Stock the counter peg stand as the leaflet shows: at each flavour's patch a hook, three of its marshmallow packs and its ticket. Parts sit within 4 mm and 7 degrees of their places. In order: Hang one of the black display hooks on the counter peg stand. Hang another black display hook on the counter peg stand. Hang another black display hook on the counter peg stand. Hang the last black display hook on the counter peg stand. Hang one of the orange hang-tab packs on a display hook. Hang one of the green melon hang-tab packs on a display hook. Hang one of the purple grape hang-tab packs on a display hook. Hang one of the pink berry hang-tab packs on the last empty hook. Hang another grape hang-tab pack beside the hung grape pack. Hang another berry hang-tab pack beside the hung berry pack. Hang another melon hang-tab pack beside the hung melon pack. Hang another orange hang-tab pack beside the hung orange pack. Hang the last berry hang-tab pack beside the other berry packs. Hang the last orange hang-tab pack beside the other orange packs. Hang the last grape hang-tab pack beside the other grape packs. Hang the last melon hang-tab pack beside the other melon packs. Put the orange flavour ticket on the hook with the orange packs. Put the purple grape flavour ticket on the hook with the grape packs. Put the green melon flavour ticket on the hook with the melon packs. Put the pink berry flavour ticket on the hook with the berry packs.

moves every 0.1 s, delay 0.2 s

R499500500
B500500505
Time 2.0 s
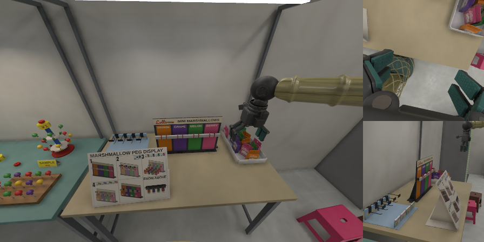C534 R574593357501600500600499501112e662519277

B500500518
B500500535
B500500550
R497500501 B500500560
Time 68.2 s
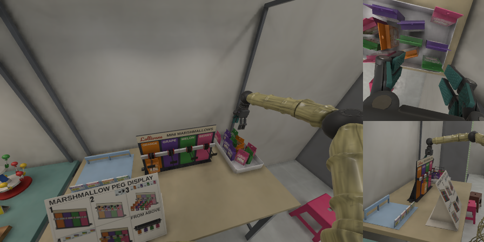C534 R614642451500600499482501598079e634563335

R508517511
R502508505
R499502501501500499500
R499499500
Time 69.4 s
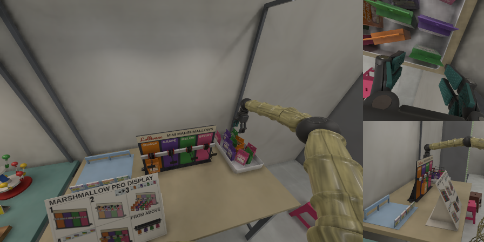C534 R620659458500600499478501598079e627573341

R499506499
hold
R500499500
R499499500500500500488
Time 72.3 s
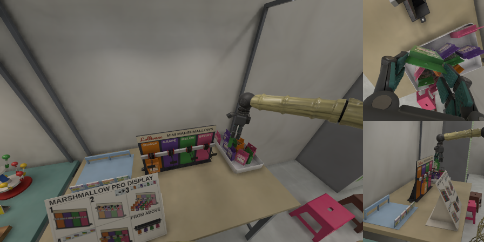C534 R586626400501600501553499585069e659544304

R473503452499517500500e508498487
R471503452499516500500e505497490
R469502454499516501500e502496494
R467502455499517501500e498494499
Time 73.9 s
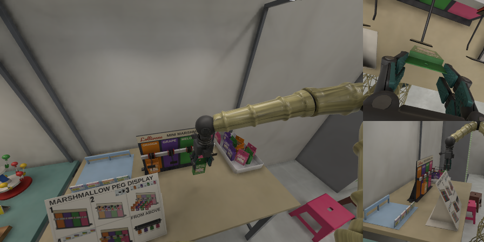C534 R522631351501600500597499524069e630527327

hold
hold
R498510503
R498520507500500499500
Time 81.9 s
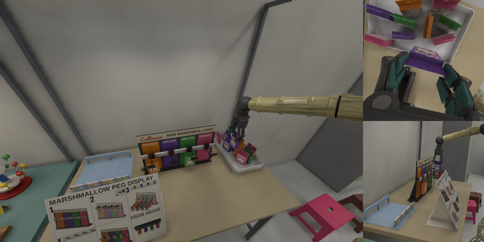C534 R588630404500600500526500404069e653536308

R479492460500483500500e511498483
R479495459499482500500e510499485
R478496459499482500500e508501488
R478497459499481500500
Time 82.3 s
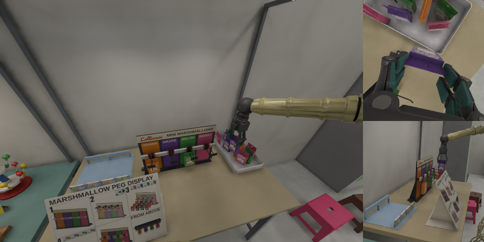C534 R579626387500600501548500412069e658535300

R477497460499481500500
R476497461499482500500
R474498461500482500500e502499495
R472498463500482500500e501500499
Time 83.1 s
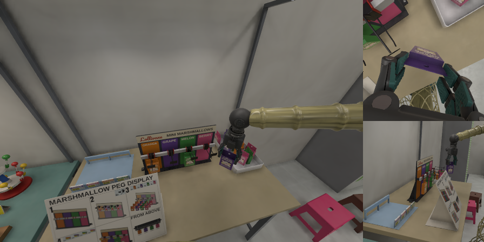C534 R557624354501600501587500451069e658531297

R459502481499482500500e476491527
R457503486500482501500e471489530
R455503490500482501500e466489533
R454502494500482500500e463490534
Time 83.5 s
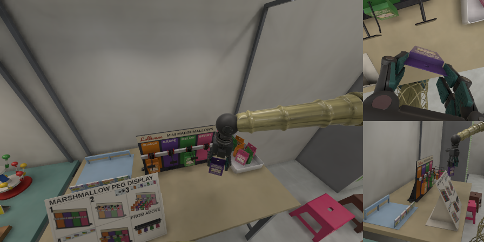C534 R539625345501600501597499477069e647526309

R453502496499482500500e460492534
R454502499499482501500e459494532
R454502502500482501500e459495531
R454503503500484501500e458498530
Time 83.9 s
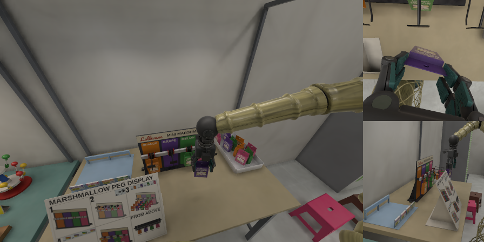C534 R520626343501600500600499505069e629522324

R454505503500487501500e457499528
R456508503500492501500e457502526
R460510504e460504523
R470511503e469506518
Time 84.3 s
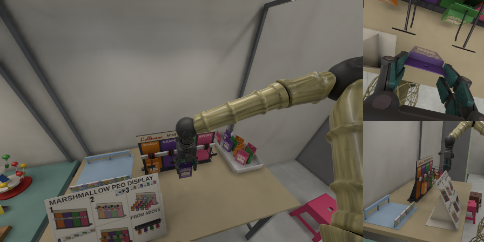C534 R500629344500600500597500524069e610521336

R482511502
R492507501
hold
hold
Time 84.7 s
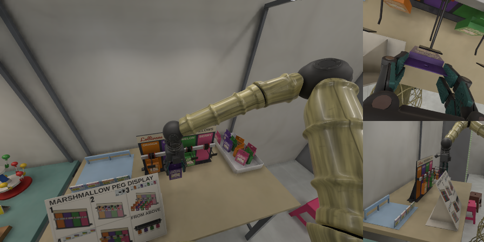C534 R491633344500600500597500524069e601523342

R500510503
R499520506e495511507
R498525509e493515510
R498524510e493516510
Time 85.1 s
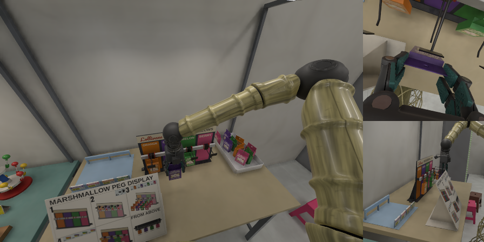C534 R491637346500600500597500524069e600525343

R498520510501500500500e494512508
R497513511e495508505
R497507512e496506504
R497505513e497507504
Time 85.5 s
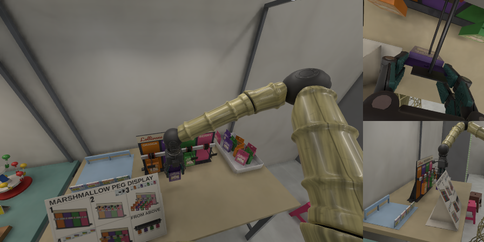C534 R490646350500600500597500524069e597531347

R497504513
R497504514
R495502518
R494501523
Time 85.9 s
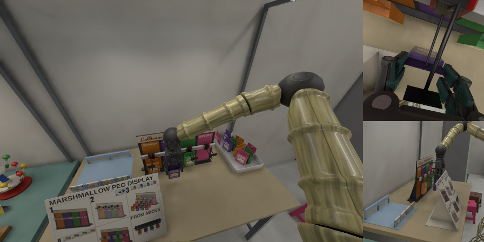C534 R489648356500600500597500524069e595533348

R493500527e495506504
R493500526e495509505
R495501521
R497501514
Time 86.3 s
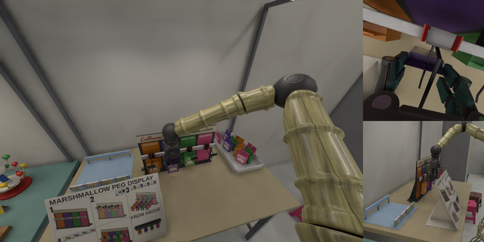C534 R486649367500600500597500524069e593536350

R498500506
hold
hold
hold
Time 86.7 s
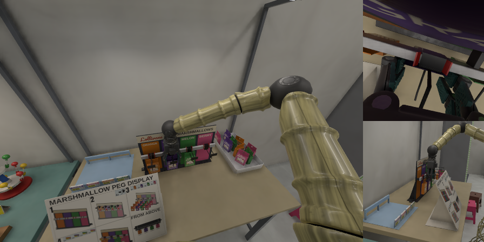C534 R485649371500600501597500524069e592537351

R500500500
R500500500500500500513
hold
hold
hold
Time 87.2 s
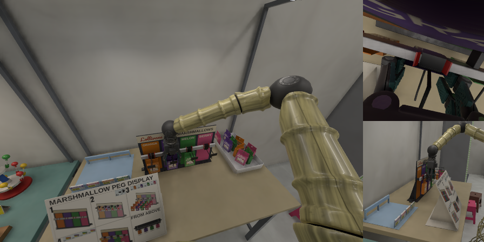C534 R485649371500600501597500524080e592537351

R500499499
R500492498
R500483497
R502476496e508489493
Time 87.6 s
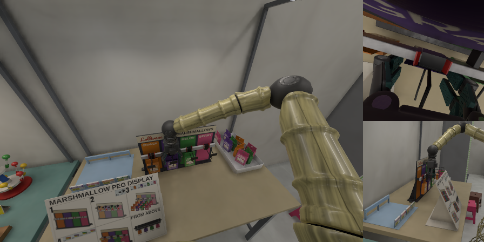C534 R485648370500600501597500524082e592536350

R506472496e512489491
R514466495e519484486
R521460493e527480481
R531465494500503500500e535484478
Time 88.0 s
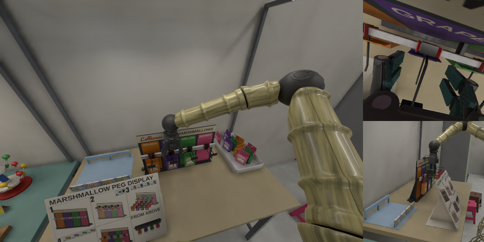C534 R488635369500600501597500524082e597529346

R540475498499506500500e539490476
R547484505499509500500e542495475
R550491508499512499497e541499476
R552495510500513499500e541502475
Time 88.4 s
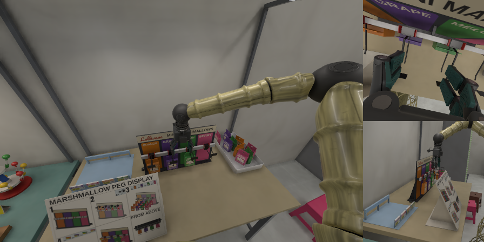C534 R504623368499600501599501516082e614524335

R552498511500513500500e539505475
R552500512500514500500e537507475
R552502513499514499500e534508476
R551504513499513499500e532510476
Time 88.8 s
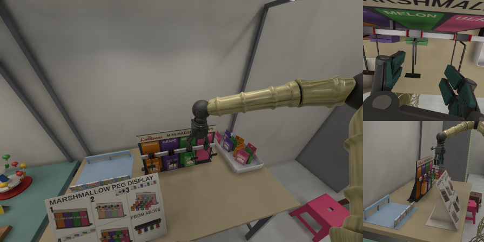C534 R527622373499600501600501496079e632527324

R550505513500513499500e530510476
R549506513500513499500e529511477
R549508513500513500500e526512478
R549510513500513500500e524512479
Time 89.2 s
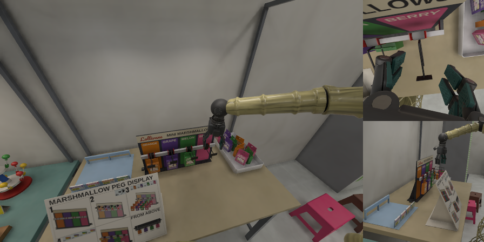C534 R550624379500600500597500476079e646531314

R549512513500513499500e521513481
R548515513500513499500e519515483
R547518513500513499500e517516485
R546521513500513499500e516515486
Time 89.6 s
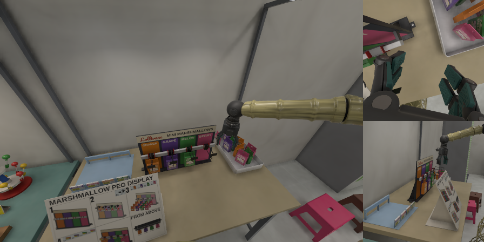C534 R571629385499600500590500457079e656538305

R545523512500514500500e513514488
R543525512501513500500e511515490
R542527512501513499500e510516492
R537528511500511499500e507515496
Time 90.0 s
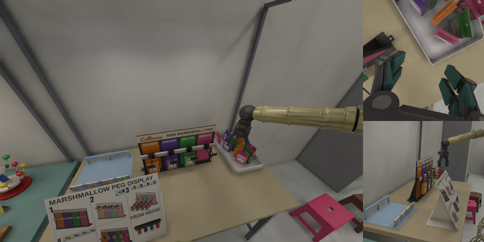C534 R591640391499600500580501440079e662544299

R531528509500507499500
R520522507501504499500
R511515503
R504506501
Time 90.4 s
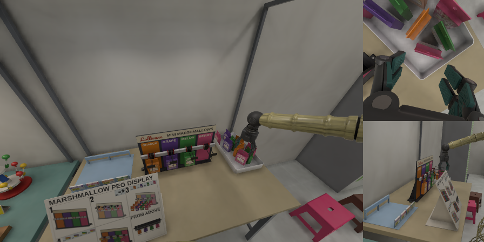C534 R605651395500600500572500431079e664550298

hold
hold
hold
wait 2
R498499499
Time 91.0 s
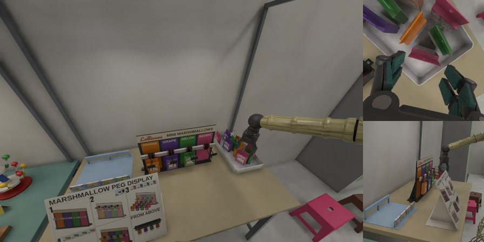C534 R606653395500600500572500430079e664550298

hold
hold
hold
R500507500
R499514501
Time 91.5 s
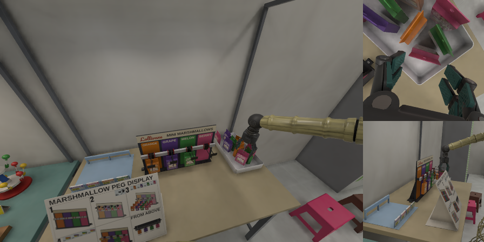C534 R606653395500600500572500431079e664550298

R499518501500501500500
R499518500e500509504
R500515499
R500512499
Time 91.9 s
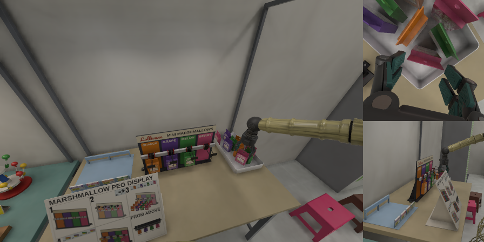C534 R606660395500600500571500430079e664553301

R499506500
hold
hold
R500499500500500500488
